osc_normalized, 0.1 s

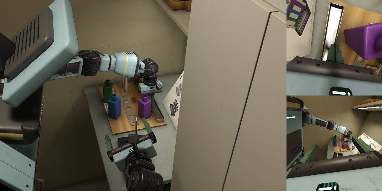R 370 -91 409, -8 99 -7, 94 10 34, 110. L 568 470 37, 2 -21 -98, -99 -11 0, 2. Base. Camera 282 -795 1081, 15 78 -60, 98 -17 2

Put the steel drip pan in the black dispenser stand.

[0.000, 0.000, 0.000, 0.000, 0.000, 0.000, -1.00, -0.010, -0.015, 0.090, 0.001, 0.000, -0.007, 1.00, 0.000, 0.000, 0.000]
